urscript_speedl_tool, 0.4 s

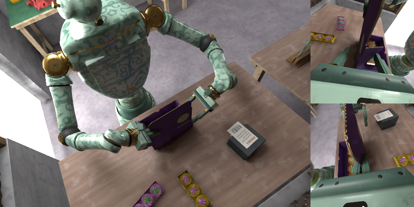R -100 747 310, 67 63 39, 50 0 -86, 3. L 50 772 402, -76 51 -41, -48 -1 88, 74. Base. Camera 945, -12 85 51, 99 14 0

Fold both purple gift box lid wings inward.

speedl(in_tool([0.000, 0.000, 0.000, 0.00, 0.00, 0.00]), a=5) # right
rq_move(255) # right
speedl(in_tool([0.036, -0.005, 0.058, -0.03, 0.00, 0.02]), a=5) # left
rq_move(84) # left
set_base([0.000, 0.000, 0.000])
